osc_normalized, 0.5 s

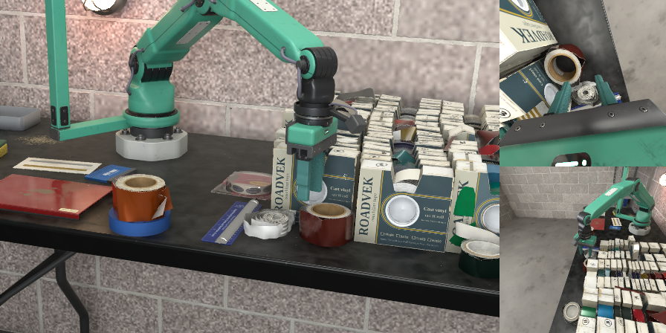R 611 -121 97, 0 0 -100, 30 -95 0, 46. Camera 1363 -1030 512, -67 68 -31, 70 71 3

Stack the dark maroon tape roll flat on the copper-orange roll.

[0.063, 0.045, -0.058, -0.003, 0.007, 0.025, 0.17]
